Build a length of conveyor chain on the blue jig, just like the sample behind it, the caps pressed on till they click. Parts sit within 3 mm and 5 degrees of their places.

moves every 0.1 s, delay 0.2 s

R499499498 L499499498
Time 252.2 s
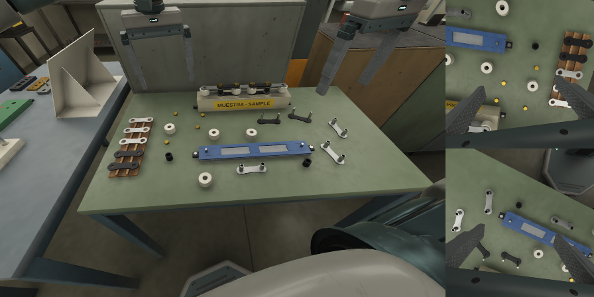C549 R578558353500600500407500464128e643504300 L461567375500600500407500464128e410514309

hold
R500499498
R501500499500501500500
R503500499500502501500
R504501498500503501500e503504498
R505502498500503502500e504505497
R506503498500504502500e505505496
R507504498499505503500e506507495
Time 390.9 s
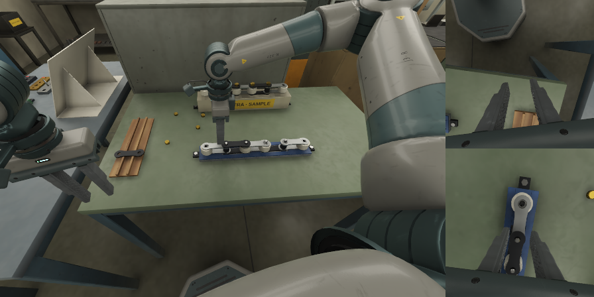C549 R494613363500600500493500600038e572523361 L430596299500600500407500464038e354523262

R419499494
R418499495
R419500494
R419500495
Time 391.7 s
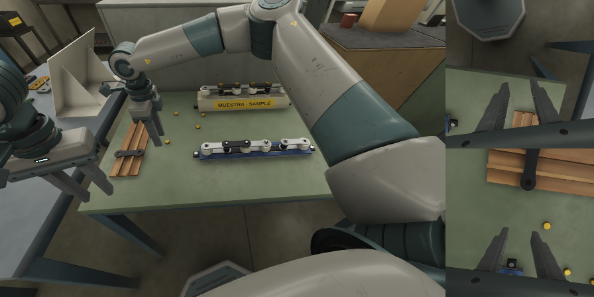C549 R440612360501600500493501600041e519528356 L430596299500600500407500464038e354523262

R443507497
R459511498
R476510499
R490506500
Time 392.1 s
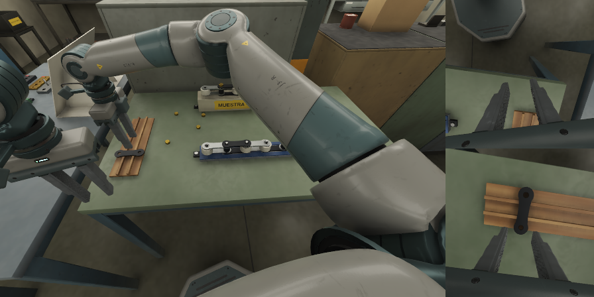C549 R415614358501600500492501600044e499535346 L430596299500600500407500464038e355523262

hold
R501500501
hold
hold
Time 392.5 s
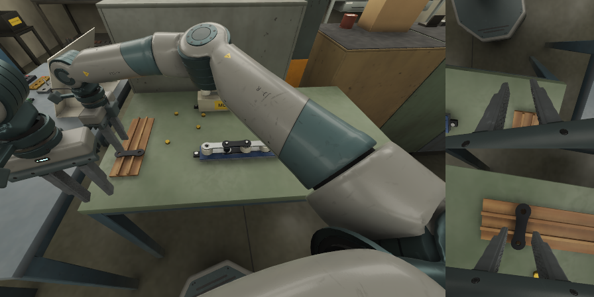C549 R412616358500600500492500600044e496537345 L430596299500600500407500464038e354523262

hold
hold
hold
R503498500
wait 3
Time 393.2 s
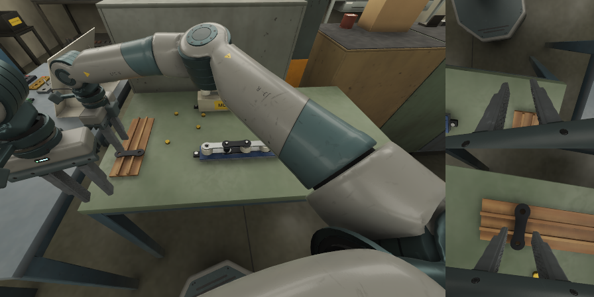C549 R413616358500600500492500600044e496537345 L430596299500600500407500464038e354523262

R501500499
R501507499
R501516499
R501527500
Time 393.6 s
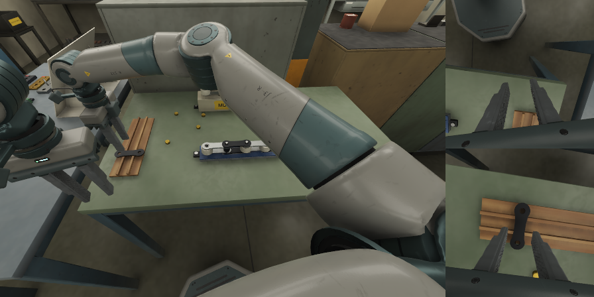C549 R413617358500600500492500600044e496537345 L430596299500600500407500464038e354523262

R501534500
R502532500
R502524499
R501514499e496509498
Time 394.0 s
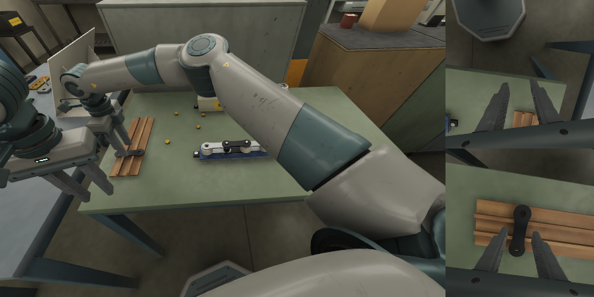C549 R413627359500600500492500600044e495543345 L430596299500600500407500464038e354523262

R501506499500500500469e496504497
hold
hold
hold
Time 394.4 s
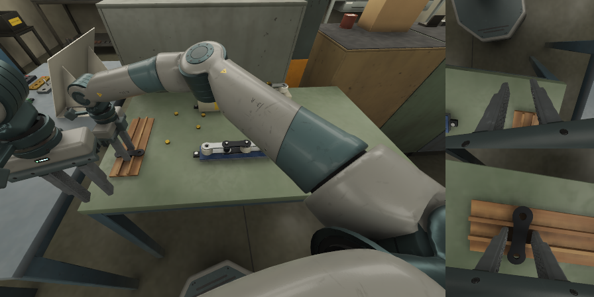C549 R413631359500600500492500600024e495545345 L430596299500600500407500464038e354523262

R501498499
R502490499
R504480499
R512465500
R524455501
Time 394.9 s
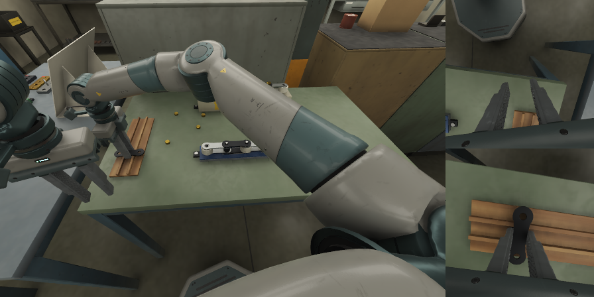C549 R413627358500600500492500600024e495543345 L430596299500600500407500464038e355523262

R545458502
R564467503
R578480503
R585490504
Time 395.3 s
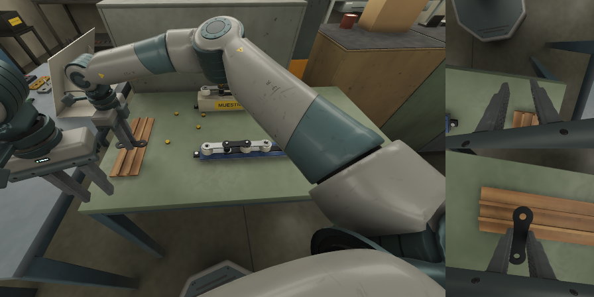C549 R424616359500600501492499600024e508532352 L430596299500600500407500464038e355523262

R588496503e580486523
R588498503e580489518
R588499503e581489512
R588499503
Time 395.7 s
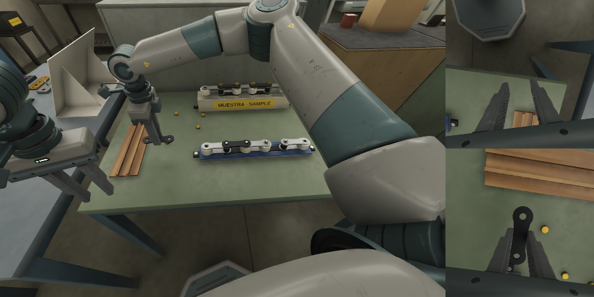C549 R455613361499600501492499600024e535526360 L430596299500600500407500464038e354523262

R588500503
R588500503
R588500503
R588499503e584503488
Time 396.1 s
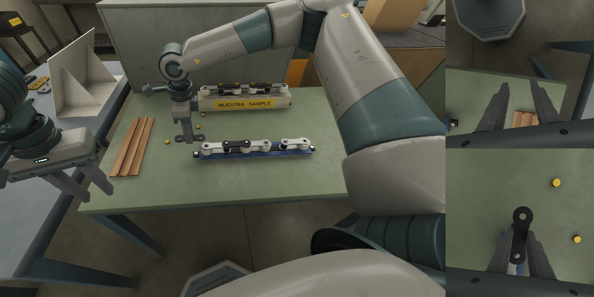C549 R480613362499600501492499600024e562524362 L430596299500600500407500464038e354523262

R588499504e584504482
R588500503e583507477
R588500503e583510471
R587500503e582514466
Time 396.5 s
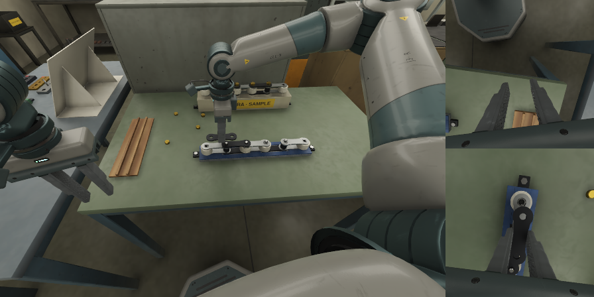C549 R512613364499600500492500600024e591525356 L430596299500600500407500464038e354523262

R586500503e577517462
R582501503e572519459
R572503502e559519462
R558505502e545518468
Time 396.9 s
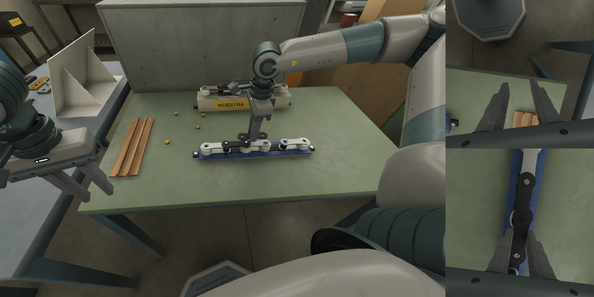C549 R536614365499600500492500600024e617530344 L430596299500600500407500464038e353523262

R540509500e528514479
R524511500
R512508500
hold
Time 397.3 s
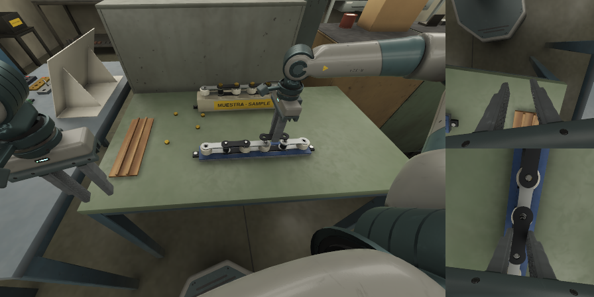C549 R552617366500600500492500600024e630535335 L430596299500600500407500464038e353523262

hold
hold
hold
hold
hold
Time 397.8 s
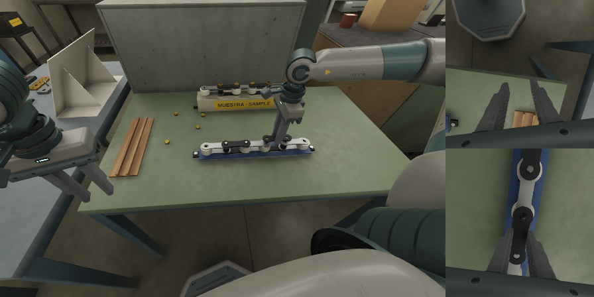C549 R553618366500600500492500600024e631536335 L430596299500600500407500464038e353523262

R498499498
hold
hold
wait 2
R499499499
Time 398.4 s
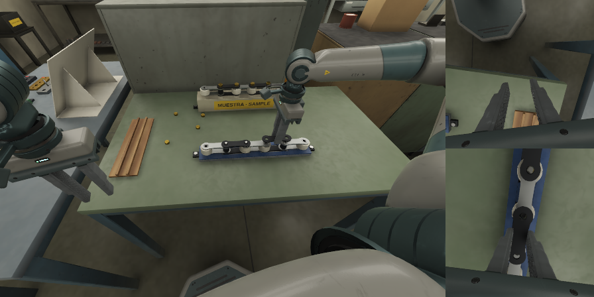C549 R552618366500600500492500600024e630536335 L430596299500600500407500464038e353523262

R499501500
R499503500
R499504500
R499505499
R499506499
R500506499
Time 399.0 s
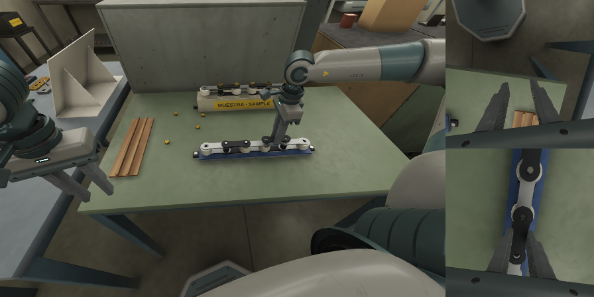C549 R552619366500600500492500600024e630537336 L430596299500600500407500464038e353523262

R499506499
R499507499
R499497499
hold
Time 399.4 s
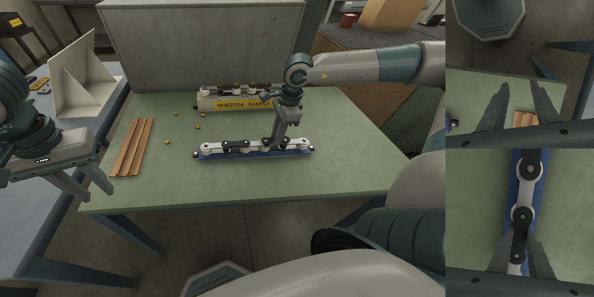C549 R552622367500600500493500600024e629537336 L430596299500600500407500464038e353523262

hold
hold
hold
hold
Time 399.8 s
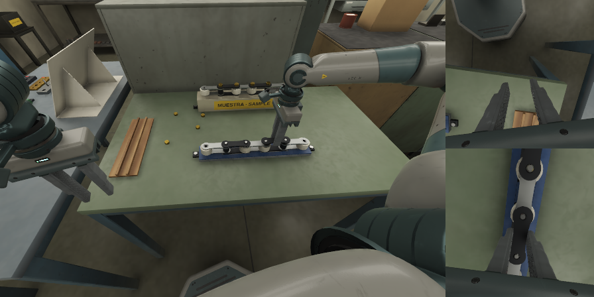C549 R552620366500600500493500600024e630537336 L430596299500600500407500464038e353523262

R498498499
R498497499
hold
R498499499
R498502499
R498504499
R498505499
hold
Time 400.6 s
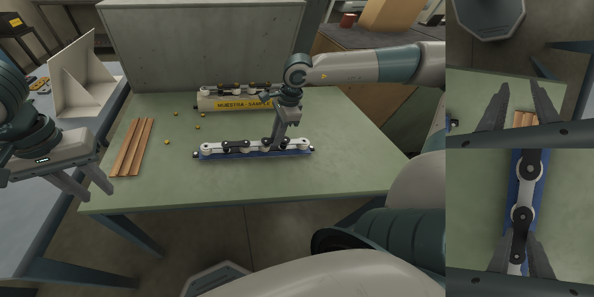C549 R552621367500600500493500600024e629537336 L430596299500600500407500464038e353523262

R498501499
hold
hold
R499498499500500500500
hold
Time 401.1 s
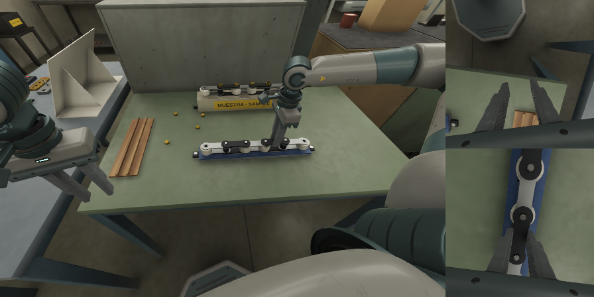C549 R552622366500600500493500600024e629538336 L430596299500600500407500464038e353523262

hold
hold
R499498499
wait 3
R499499499500500500511
hold
hold
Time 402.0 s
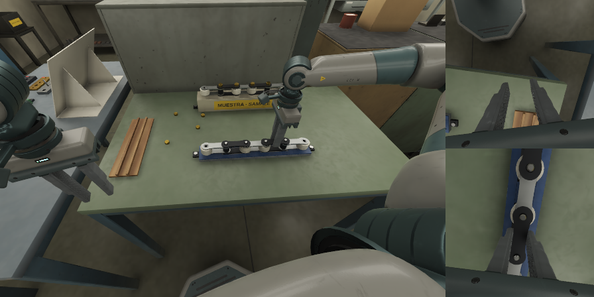C549 R552622366500600500493500600035e629538336 L430596299500600500407500464038e353523262

R500493499
R499485499501499501500
R489477506501495501500
R476473516500490501500
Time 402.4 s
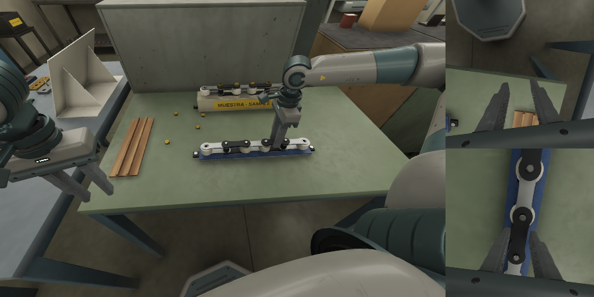C549 R552620367500600500492500600035e630537336 L430596299500600500407500464038e353523262

R459476529500482500500
R445483539500476500500e443481539
R437491545500470500500e433485542
R433496548501466500500e427490541
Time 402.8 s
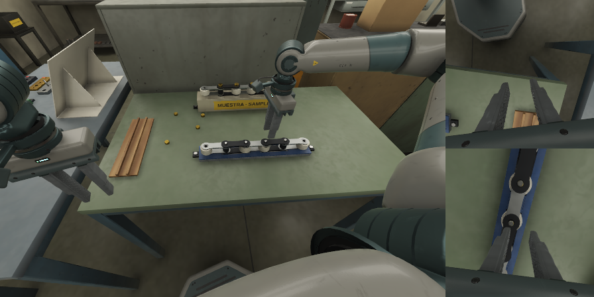C549 R539613377500600500471500596035e619532344 L430596299500600500407500464038e353523262

R432498548501462501500e427497537
R432498549501460501503e425502533
R433498549501459501500e424507529
R433499549501460501500e421510525
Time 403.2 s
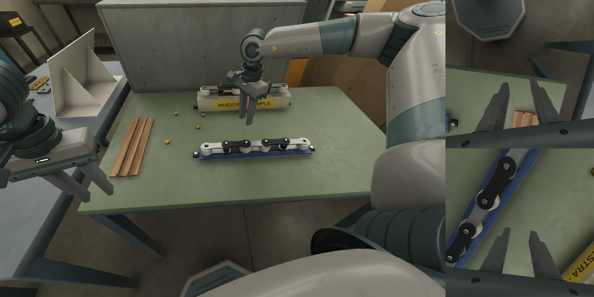C549 R520612391500600499439501579037e596530356 L430596299500600500407500464038e354523262

R432500549502461501500
R432500549502463501500
R436501547502467501500
R440503544502472501500
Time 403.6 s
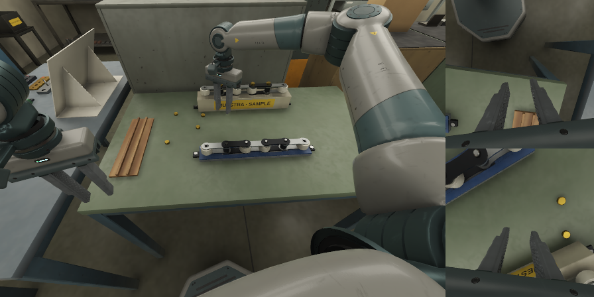C549 R494612409500600499408500540038e569533363 L430596299500600500407500464038e354523262

R453507535502479501500
R466511525502486500500
R482510515502492500500
R492506507
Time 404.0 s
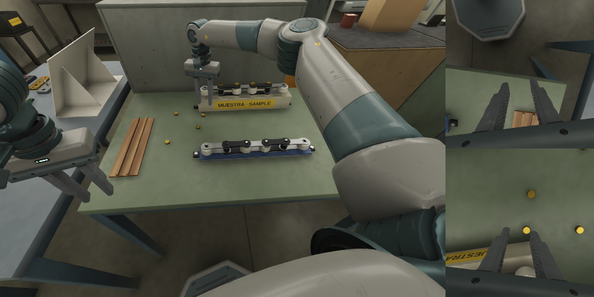C549 R480614420499600499402500518038e545540364 L430596299500600500407500464038e354523262

R499502503
hold
hold
hold
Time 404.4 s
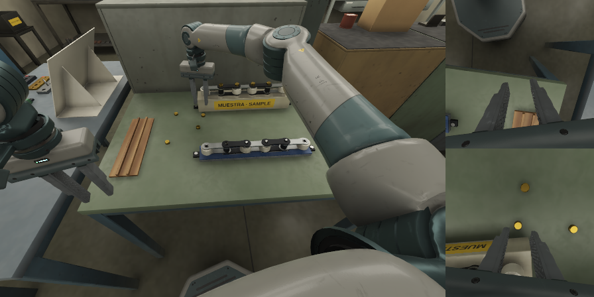C549 R478616422499600500401499515038e540542364 L430596299500600500407500464038e354523262

hold
hold
R502499499
hold
R502499499
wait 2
R502509499
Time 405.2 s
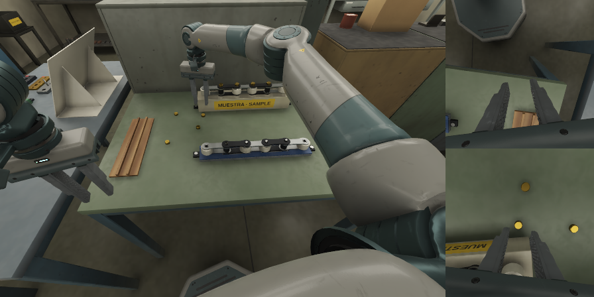C549 R478616422499600500401499515038e541542364 L430596299500600500407500464038e354523262

R503520499499500500500
R503535499
R503542500
R502540499
R501531499
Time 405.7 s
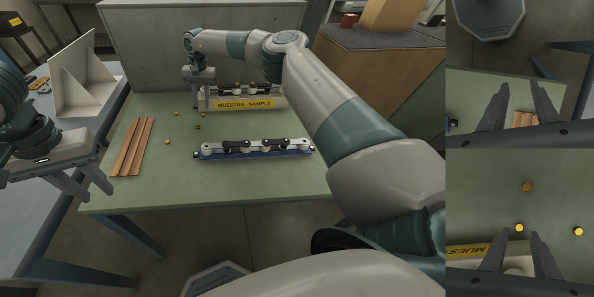C549 R479625422500600499401500515038e540547364 L430596299500600500407500464038e354523262

R501518498
R501507498500500500471
hold
R501500499
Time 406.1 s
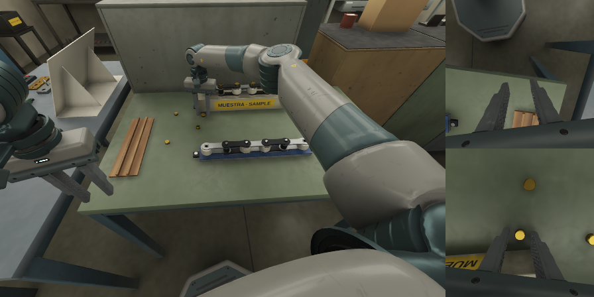C549 R479633422500600499401500515037e540552364 L430596299500600500407500464038e354523262

hold
R501498499
R501491499
R503481497
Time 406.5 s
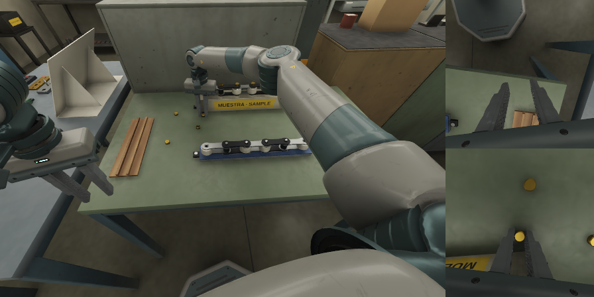C549 R479634422500600499401500515019e540552364 L430596299500600500407500464038e354523262

R512468489
R523461479e537470503
R538464467500500500500e560467501
R550473457e572471498
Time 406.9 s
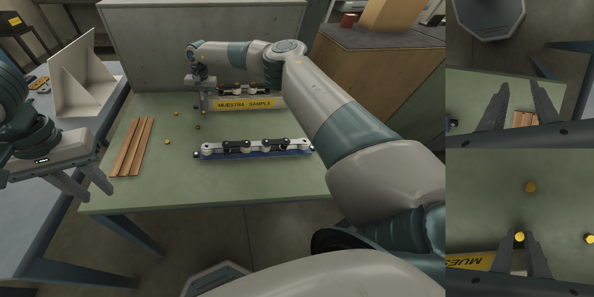C549 R482626420500600500401500515019e547546365 L430596299500600500407500464038e354523262

R558483450
R563488445
R565491443
R566492441
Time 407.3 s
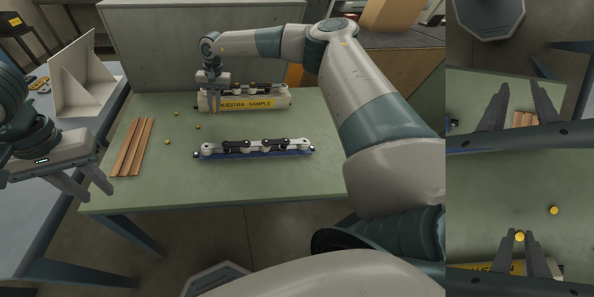C549 R501618403499600501401499515019e572537363 L430596299500600500407500464038e354523262

R566492441e573493476
R566492441e573495471
R565492442e568496468
R563493444
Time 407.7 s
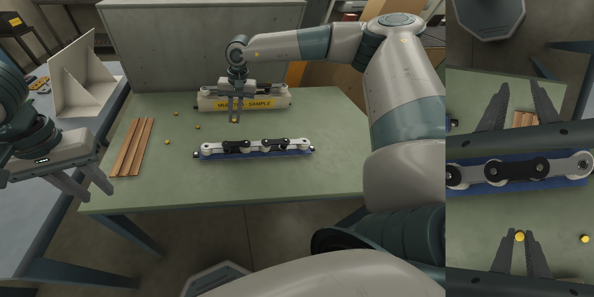C549 R522616384499600501401499515019e598534356 L430596299500600500407500464038e354523262

R556495450
R546498457
R533502469
R521506480
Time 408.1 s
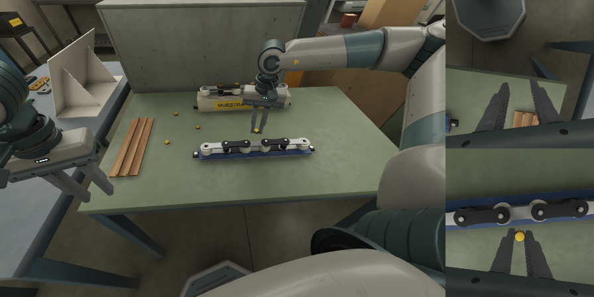C549 R538615371499600500401499515019e619535345 L430596299500600500407500464038e353523262

R511506489
hold
hold
hold
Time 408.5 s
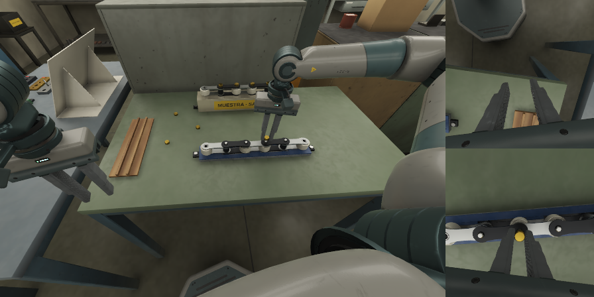C549 R544616366500600499401500515019e624537341 L430596299500600500407500464038e353523262

hold
hold
hold
R499499499
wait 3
R499500499
R499501499501500500500
R499503500
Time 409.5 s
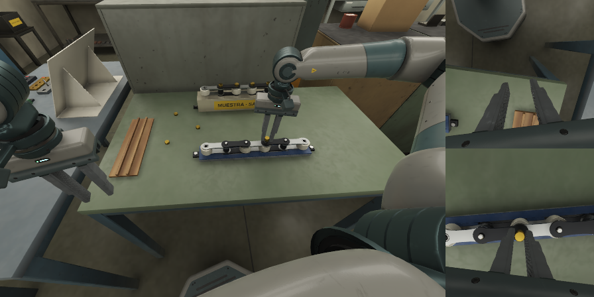C549 R543617366500600499401500515019e624537341 L430596299500600500407500464038e353523262

R499504500
R500506500
R500506499
R500506499
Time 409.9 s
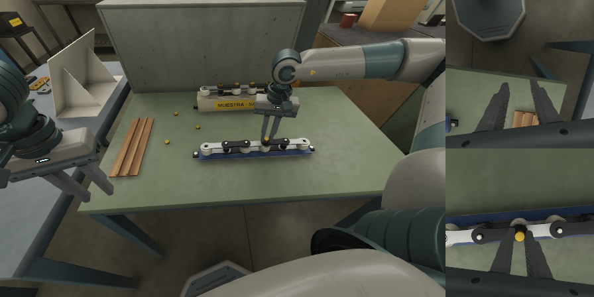C549 R543619366500600500401500515019e624538341 L430596299500600500407500464038e353523262

R500507499
R499507499
R499507499
hold
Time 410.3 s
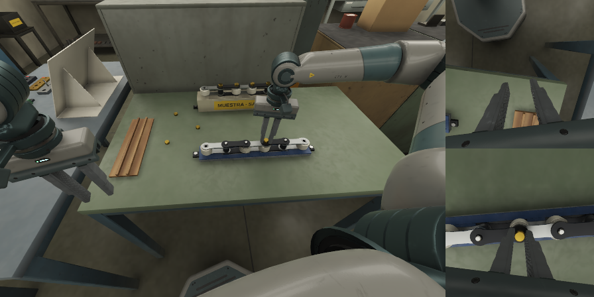C549 R543620366500600500401500515019e624539342 L430596299500600500407500464038e353523262

R499502499
R499499499
R499497499
R499496499
hold
